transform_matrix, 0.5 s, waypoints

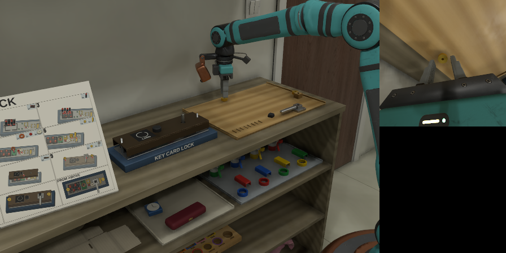R 784 -174 45, 0 0 -100, -66 75 0, 38. Base. Camera 32 1051 592, 54 -72 -43, -81 -59 -4
matrix: -0.755 -0.656 -0.001 0.784 -0.656 0.755 -0.001 -0.174 0.001 0.000 -1.000 0.045; gripper: 0.038
base: 0.000 0.000 0.000

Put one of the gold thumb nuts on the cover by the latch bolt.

matrix: -0.796 -0.605 -0.002 0.785 -0.605 0.796 0.000 -0.173 0.002 0.001 -1.000 0.035
